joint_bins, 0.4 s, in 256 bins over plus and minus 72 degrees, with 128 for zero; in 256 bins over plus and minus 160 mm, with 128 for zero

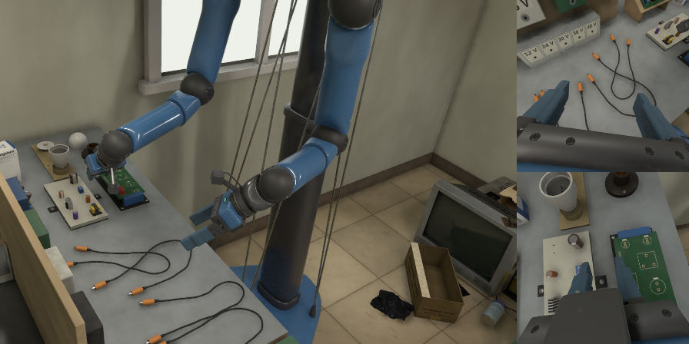R joints -15 13 74 -39 -100 108, 482 -253 75, -6 -65 -75, -100 9 0, 36. L joints 19 -11 113 43 -75 110, 481 198 170, 59 -50 -64, -72 -68 -13, 94. Torso joints 832. Base. Camera 1019 887 901, -61 -58 -54, -73 67 11

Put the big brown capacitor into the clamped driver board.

142 137 111 121 141 123 97 128 128 128 128 128 128 255 128 128 128 128
